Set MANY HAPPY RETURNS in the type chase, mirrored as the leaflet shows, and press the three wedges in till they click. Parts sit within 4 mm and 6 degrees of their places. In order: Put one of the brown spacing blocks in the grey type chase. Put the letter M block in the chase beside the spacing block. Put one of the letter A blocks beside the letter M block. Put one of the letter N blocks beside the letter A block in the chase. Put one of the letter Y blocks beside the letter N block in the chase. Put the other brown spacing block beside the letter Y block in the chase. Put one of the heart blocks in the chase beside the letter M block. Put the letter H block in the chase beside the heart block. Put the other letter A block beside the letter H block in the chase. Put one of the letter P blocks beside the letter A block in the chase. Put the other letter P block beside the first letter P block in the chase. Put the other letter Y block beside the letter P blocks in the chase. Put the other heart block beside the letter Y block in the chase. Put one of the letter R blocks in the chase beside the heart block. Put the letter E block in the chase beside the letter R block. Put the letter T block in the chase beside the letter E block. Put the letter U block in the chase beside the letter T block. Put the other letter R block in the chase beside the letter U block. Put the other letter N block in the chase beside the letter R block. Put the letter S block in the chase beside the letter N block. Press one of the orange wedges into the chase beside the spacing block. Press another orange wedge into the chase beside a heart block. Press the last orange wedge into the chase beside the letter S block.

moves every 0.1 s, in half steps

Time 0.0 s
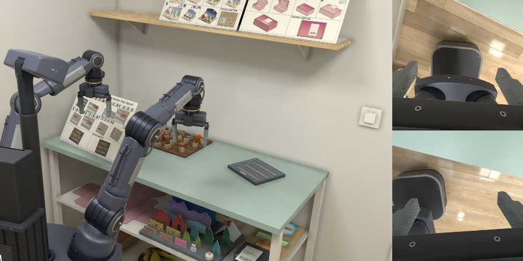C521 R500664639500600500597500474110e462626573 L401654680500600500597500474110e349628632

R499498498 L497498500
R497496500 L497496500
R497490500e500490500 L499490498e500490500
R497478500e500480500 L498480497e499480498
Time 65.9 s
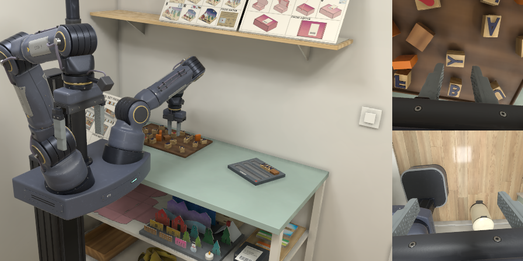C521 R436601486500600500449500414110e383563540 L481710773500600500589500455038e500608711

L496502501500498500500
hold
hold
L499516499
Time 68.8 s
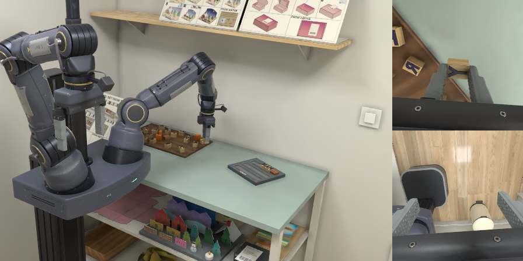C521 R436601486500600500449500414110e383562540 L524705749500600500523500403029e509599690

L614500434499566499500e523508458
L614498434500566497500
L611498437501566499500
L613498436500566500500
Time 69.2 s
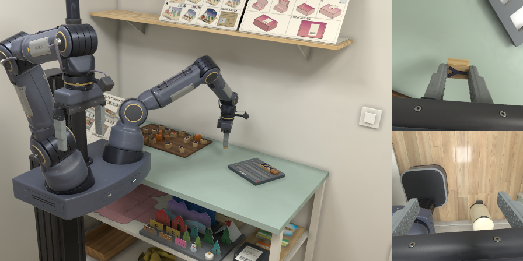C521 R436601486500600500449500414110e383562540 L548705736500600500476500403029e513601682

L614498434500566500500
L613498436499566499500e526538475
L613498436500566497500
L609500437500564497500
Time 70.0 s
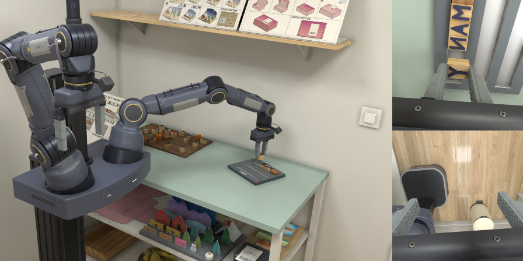C521 R436601486500600500449500414110e383562540 L585709715500600500417500444029e523620677

L507514496
hold
L497498500500500500500
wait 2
L497512500
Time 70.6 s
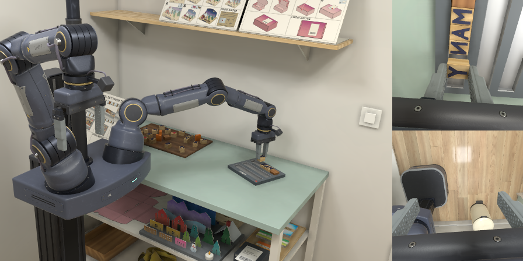C521 R436601486500600500449500414110e383562540 L585710715500600500416500445029e523622677

L499524499
L499532499
L500526500
L499520499
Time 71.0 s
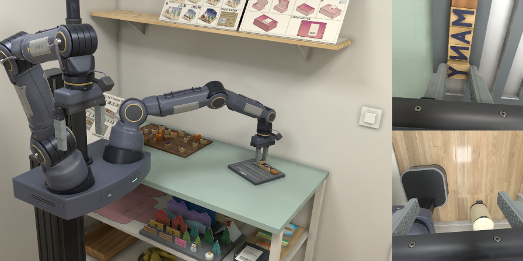C521 R436601486500600500449500414110e383562540 L585716715500600500416500445029e524626678

L499514499
L500508497
L500504497500502500510
L499500499500502500509
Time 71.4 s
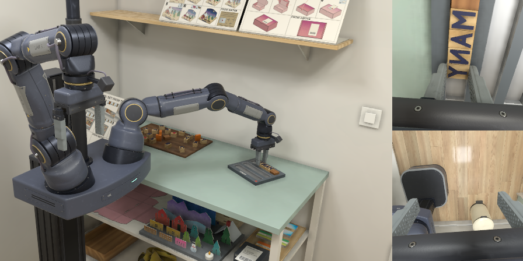C521 R436601486500600500449500414110e383562540 L586718714500600500416500445029e524628678

hold
hold
hold
hold
hold
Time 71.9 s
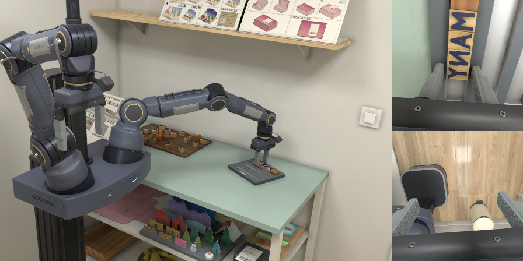C521 R436601486500600500449500414110e383562540 L586719714500600500416500446038e524628678

L497488500
L497478500
L497462500
L496456501500498500500
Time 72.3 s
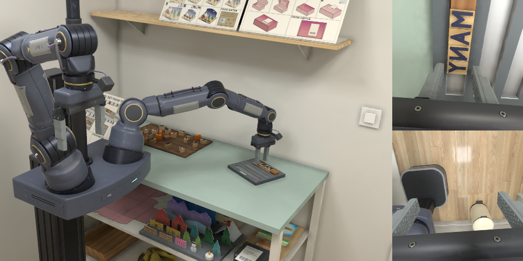C521 R436601486500600500449500414110e383562540 L586714714500600500416500446038e524625677

L484454507500494500500
L466462519500488500500e490456493
L434474541500476500500e484446498
L408484558500466500500e477440508
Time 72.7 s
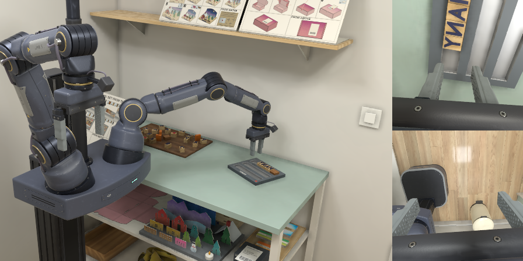C521 R436601486500600500449500414110e383562540 L577708720500600500423500436038e522616677

L391492569500460500500e473440521
L384496573500458500500e473450526
L384498573500458500500e474462531
L387498570500458500500e474470533
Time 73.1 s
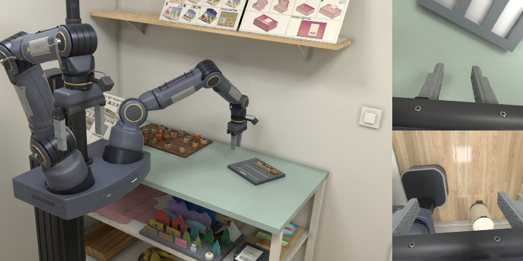C521 R436601486500600500449500414110e383562540 L554707734500600500445500416038e516605682

L387498570500458500500e474476536
L386498572500458500500e474482539
L387498573500458500500
L387498573500458500500
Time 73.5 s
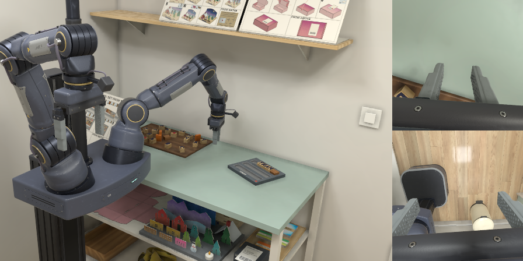C521 R436601486500600500449500414110e383562540 L531707749501600500473500404038e510601690

L386498572499458501500
L384498573499458501500
L387500570500460500500e475512549
L386500572501460501500
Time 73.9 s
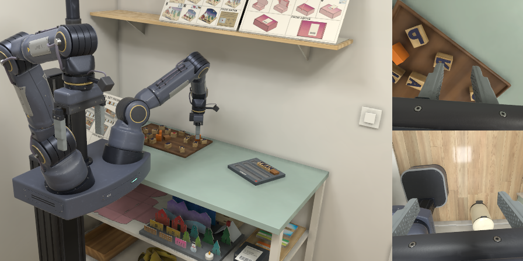C521 R436601486500600500449500414110e383562540 L508707764500600500502500400038e504601701

L384500573501458501500
L386498572500458500500
L384498573500458500500
L390500570500460500500e462536559
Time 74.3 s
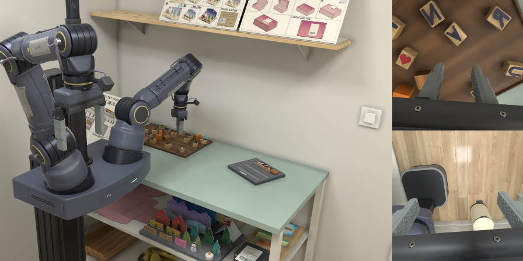C521 R436601486500600500449500414110e383563540 L485707779500600500531500405038e497605712

L403504561500464500500
L429510544501474499500
L454514527501482499500
L476514515
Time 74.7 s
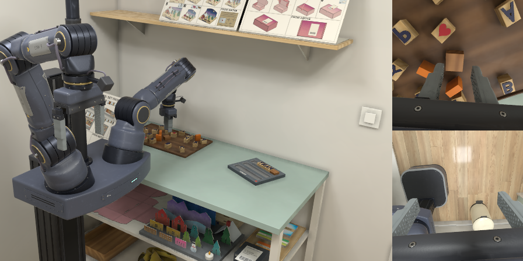C521 R436601486500600500449500414110e383562540 L472710787501600500547499412038e490612721

L490510504500496500500
hold
L499498499
hold
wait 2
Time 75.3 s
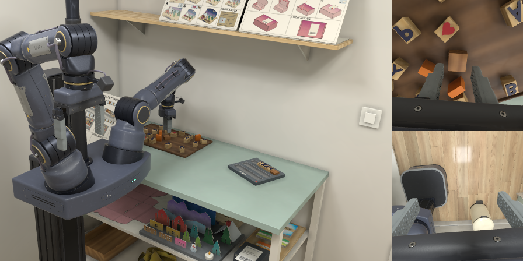C521 R436601486500600500449500414110e383562540 L471710788501600500548499412038e490613722

L497516500
L497534500
L499538499
L500528500
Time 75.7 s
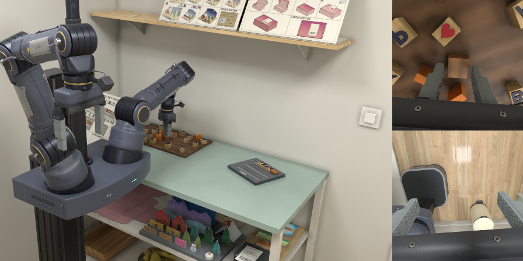C521 R436601486500600500449500414110e383562540 L471716788500600500548499412038e489617724

L499518499
L499512499500498500485
hold
hold
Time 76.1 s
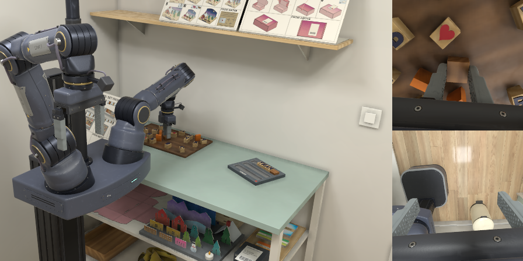C521 R436601486500600500449500414110e383562540 L471719788500600499549499413029e489618724

hold
hold
L497488500500502500492
L497476500
L499456499
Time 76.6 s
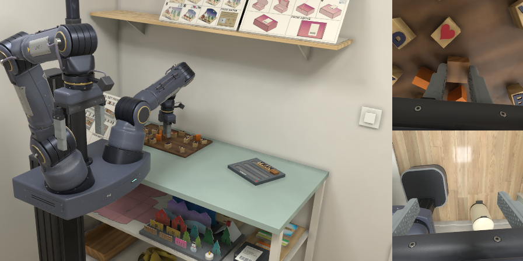C521 R436601486500600500449500414110e383562540 L471717788500600500548499412029e489617724

L503446497500498500500
L514450489500492500500e515472478
L532462478500486500500
L566476459500472500500
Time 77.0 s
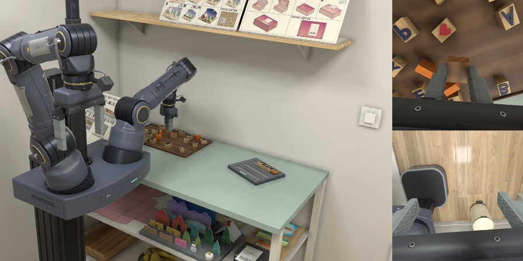C521 R436601486500600500449500414110e383562540 L474707786500600500552500415029e492611720

L596486441500458500500
L616494427500450500500
L619496424499450501500e561488425
L617498426499450501500e559496423
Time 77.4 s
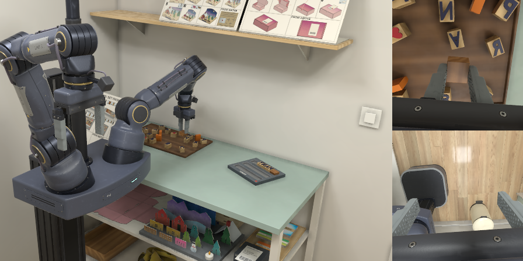C521 R436601486500600500449500414110e383562540 L496706773500600500577500436029e503606706

L617498426500448500500e554502426
L619500424500448500500e547502424
L622498424500448500500e544510424
L619498427499448499500e539516429
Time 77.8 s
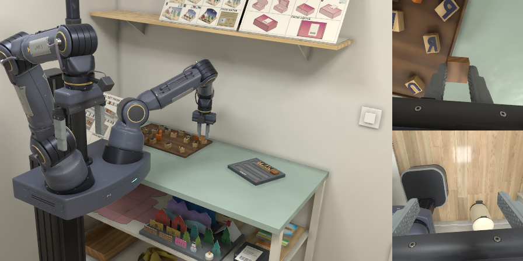C521 R436601486500600500449500414110e383562540 L521706757499600500594501467029e513607690

L619498427499448499500e537522431
L619498427500448500500
L620498426501446499500
L617500426501446499500
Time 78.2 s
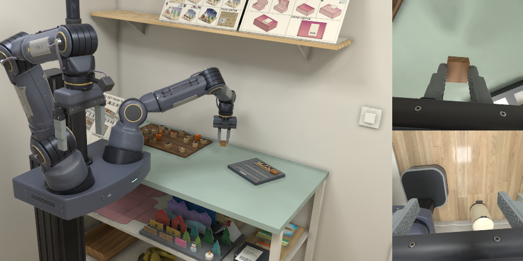C521 R436601486500600500449500414110e383562540 L545706742499600500600501503029e520612677

L622498424500446497500e525542451
L620498426499448499500
L614500428499450499500
L597506439500458500500
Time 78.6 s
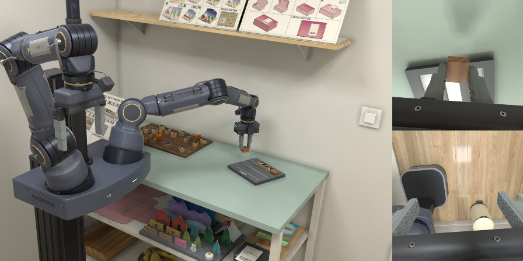C521 R436601486500600500449500414110e383562540 L570706727500600500592500539029e524621669

L574514453500466500500
L546522473500478497500
L523522486500488497500
L509512494
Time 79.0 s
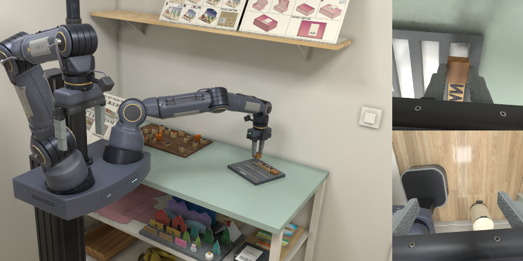C521 R436601486500600500449500414110e383562540 L582710720500600500584500554029e526629670

hold
hold
hold
L497498500
L497506500
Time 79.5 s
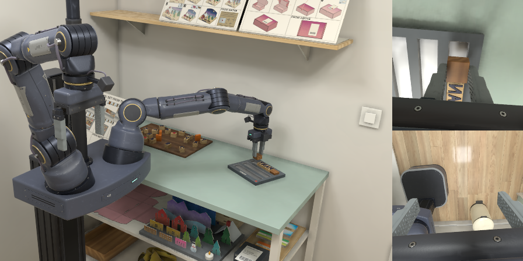C521 R436601486500600500449500414110e383562540 L582710720500600500584500554029e526629670

L496520501
L497528503
L499528501
L499524499
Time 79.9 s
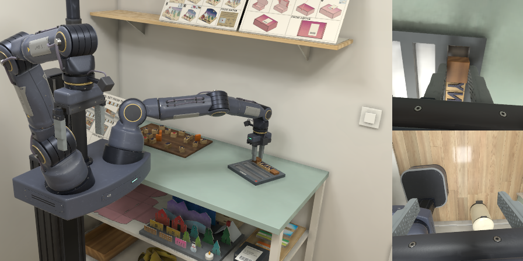C521 R436601486500600500449500414110e383562540 L582716720500600500584500554029e526632671

L499518496
L500510497
L500506497
L499504499500500500510
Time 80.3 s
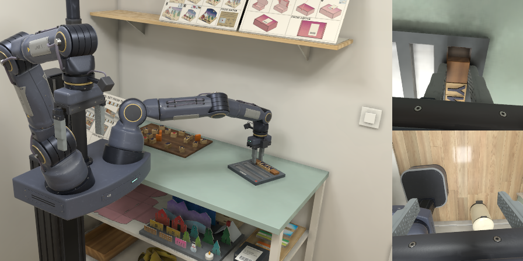C521 R436601486500600500449500414110e383562540 L582719720500600500584500554029e526634671

L499500499500500500509
hold
hold
hold
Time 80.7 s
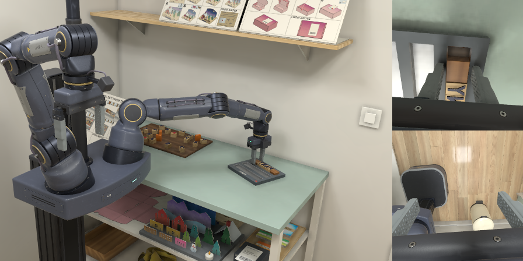C521 R436601486500600500449500414110e383562540 L582719720500600500584500554039e526635671

hold
L497492500
L497484500
L497470500e500486494
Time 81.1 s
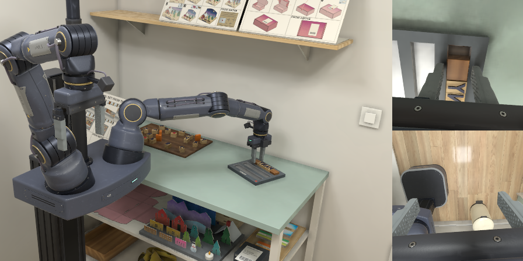C521 R436601486500600500449500414110e383562540 L582717720500600500584500554038e526634671

L497458500e500482492
L491454506
L477458517499504499500
L451470536500510500500
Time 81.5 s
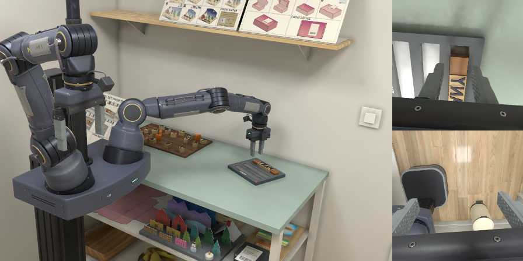C521 R436601486500600500449500414110e383562540 L579709722500600500585500553038e526628669

L421478559500518500500
L398488576500522500500e488460520
L388494586500524500500e487466532
L385496588500526500500e484472544
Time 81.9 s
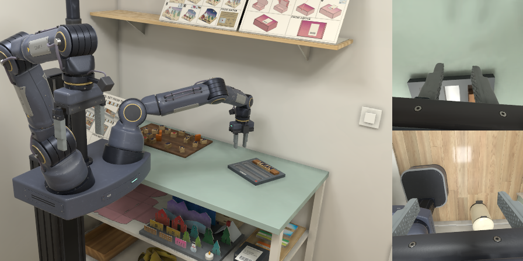C521 R436601486500600500449500414110e383562540 L559707737501600500592500539038e523620673

L387498587500526500500e481476552
L387500584500524500500e479484556
L387498584501524501500
L385498586501526501500
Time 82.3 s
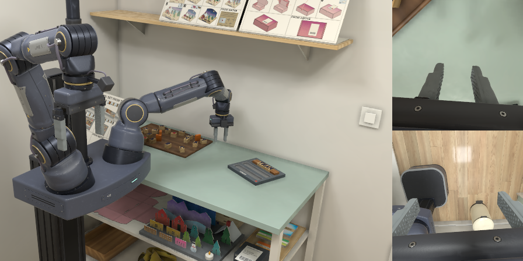C521 R436601486500600500449500414110e383562540 L537707755500600500598500522038e519616685

L387498584500526500500
L385498586500526500500e465502576
L385498586500526500500e462510576
L388498586500524500500e458516574
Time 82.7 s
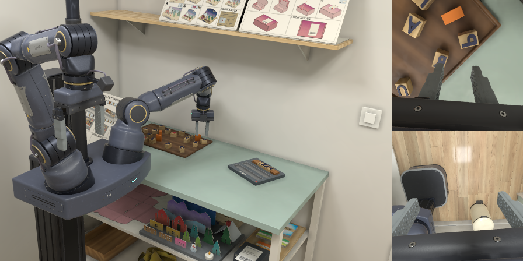C521 R436601486500600500449500414110e383562540 L514707773500600500600500503038e512615700

L387498587500524500500
L387500584500524500500
L388498583500526500500
L397502577501524501500
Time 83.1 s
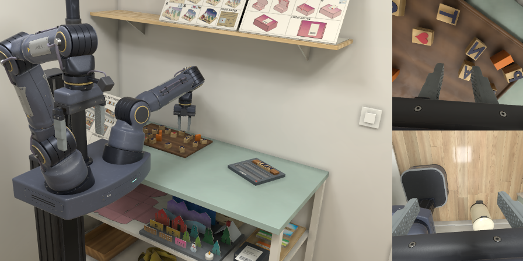C521 R436601486500600500449500414110e384563540 L491707790500600499599500486038e500619716

L418506562501518499500
L443512541501512499500e464530538
L463514525
L483512511501504501500
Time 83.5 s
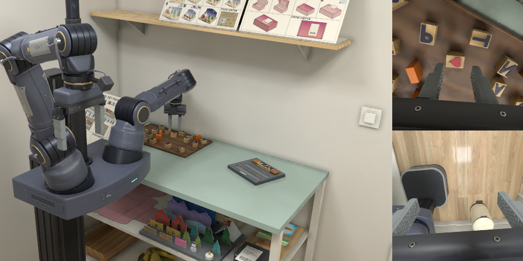C521 R436601486500600500449500414110e383562540 L481710798500600500598500478038e491625725

L493506504
hold
hold
hold
L500514500
